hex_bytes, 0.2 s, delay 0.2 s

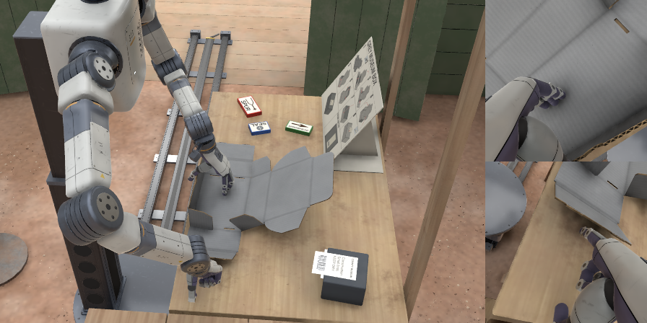R -115 1317 972, -8 96 -27, 29 28 92, 59, tips 16 20 107, 27 143 97, 6 44 75, -10 40 66, -21 39 60. L -104 1296 1367, -38 92 5, -92 -38 13, 96, tips 15 9 123, 21 -106 124, 4 -104 125, -12 -107 122, -28 -104 102. Base. Camera 2134, 0 66 75, 100 0 0

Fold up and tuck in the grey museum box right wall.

8308D97037A580380062680080080080D80B7E8800800800800800800800800800800800800800800800000800800800800800800800800800800800800800800800800800800
